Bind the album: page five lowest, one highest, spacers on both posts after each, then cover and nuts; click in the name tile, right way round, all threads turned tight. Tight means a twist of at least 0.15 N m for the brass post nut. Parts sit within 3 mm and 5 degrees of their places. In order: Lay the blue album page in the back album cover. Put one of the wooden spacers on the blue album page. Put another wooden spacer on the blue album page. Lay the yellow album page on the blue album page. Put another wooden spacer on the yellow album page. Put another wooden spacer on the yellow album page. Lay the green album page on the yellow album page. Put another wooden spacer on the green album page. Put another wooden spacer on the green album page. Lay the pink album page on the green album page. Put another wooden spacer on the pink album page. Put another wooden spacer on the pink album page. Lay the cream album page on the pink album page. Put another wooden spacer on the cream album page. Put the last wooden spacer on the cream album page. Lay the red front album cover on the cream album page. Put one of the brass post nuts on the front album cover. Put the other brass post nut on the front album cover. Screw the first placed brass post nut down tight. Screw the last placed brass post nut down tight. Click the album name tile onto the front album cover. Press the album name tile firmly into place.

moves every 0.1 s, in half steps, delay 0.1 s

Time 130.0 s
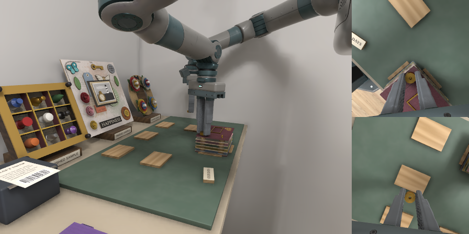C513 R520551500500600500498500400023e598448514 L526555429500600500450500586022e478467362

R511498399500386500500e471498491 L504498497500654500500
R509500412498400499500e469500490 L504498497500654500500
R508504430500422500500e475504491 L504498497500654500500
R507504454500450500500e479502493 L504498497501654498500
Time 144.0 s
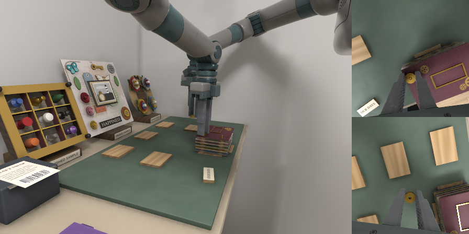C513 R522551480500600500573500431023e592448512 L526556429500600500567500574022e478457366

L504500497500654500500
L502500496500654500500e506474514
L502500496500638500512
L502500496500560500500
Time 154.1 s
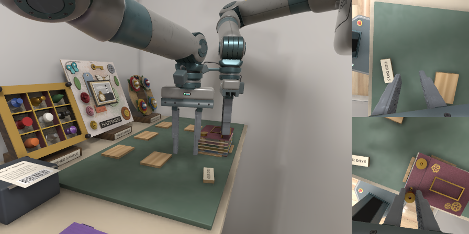C513 R543552423500600500513500599023e561445496 L509556387500600500401500512041e464473317

hold
hold
R496498500 L503500499
R487498502 L503500499
R482498504
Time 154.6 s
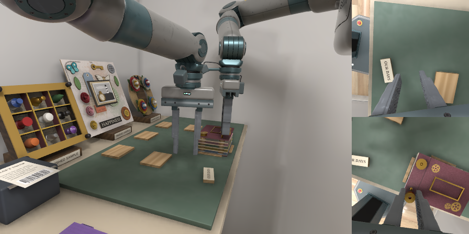C513 R543552423500600500513500599023e561445495 L509557387500600500401500512041e464473317

R480500503
hold
R493502501
R500504500
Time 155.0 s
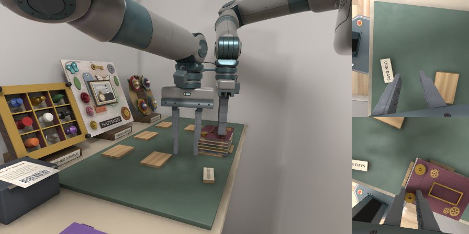C513 R540552424500600500513500599023e560444495 L509557387500600500401500512041e464473317

R503508499
R503512499
R503514499500500500511
hold
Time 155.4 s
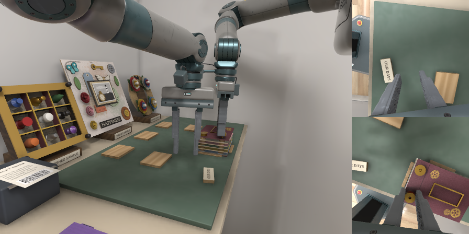C513 R540554424500600500513500599023e560445495 L509557387500600500401500512041e464473317

hold
hold
hold
R508498498
R513498498
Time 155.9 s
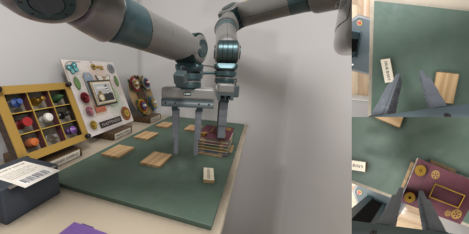C513 R540555424500600500513500599034e560447495 L509557387500600500401500512041e464473317

R513498498
hold
R505498498
hold
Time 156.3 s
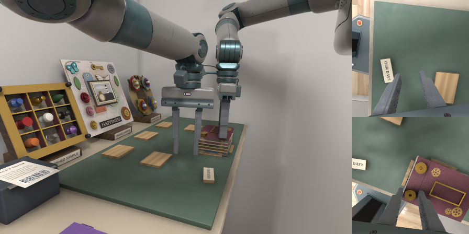C513 R541555424500600500513500599034e560447495 L509557387500600500401500512041e464473317

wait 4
R502498501
hold
hold
R503500499
hold
hold
R503498499500544500480
R503498499500588500500
